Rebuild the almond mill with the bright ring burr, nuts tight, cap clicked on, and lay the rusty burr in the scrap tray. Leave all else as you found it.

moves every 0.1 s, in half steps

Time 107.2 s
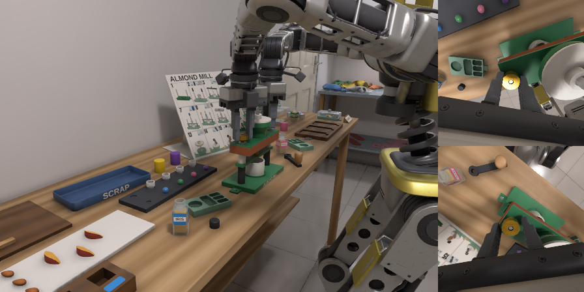C518 R535556481500600500524500403037e561494547 L513556447500600500590500543027e519478379

R500500500500616500500 L500500500500384500500
R500500500500616500500 L500500500498382500500e505480510
R500500500500616500500 L500500500498382500500
R500500500500616500500e500490498 L500500500498384500500
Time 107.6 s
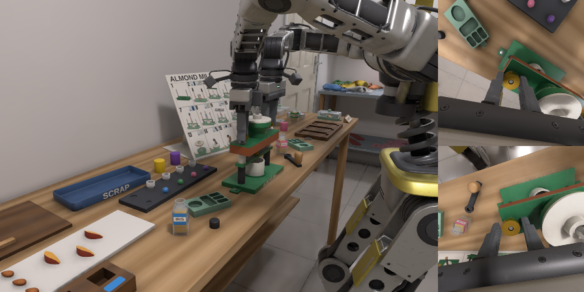C518 R535556481500600500434500425037e561494547 L513556447500600500516500599027e520474380

R500500500500616500500 L500500500498384500500
R500498500500616500500 L500500500498384500500
R500500500500616500500 L500500500498384500500e507476511
R500500500500618500500 L500500500498384500500
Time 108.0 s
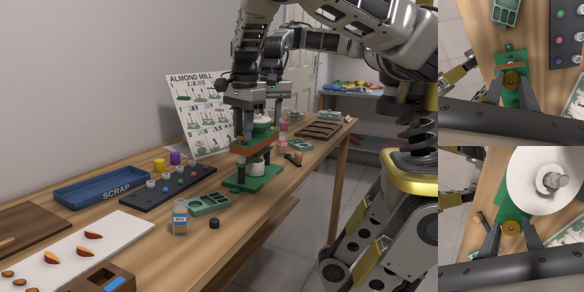C518 R535556481500600500400500490037e561492547 L513556447500600500444500583027e521470382

R500500500500618500500 L500500500498384500500
R500500502500616500500e502488500 L500500500500410500500
R500500502500616500500 L500500500500454500500
R500500500500616500500 L500500500498512500510
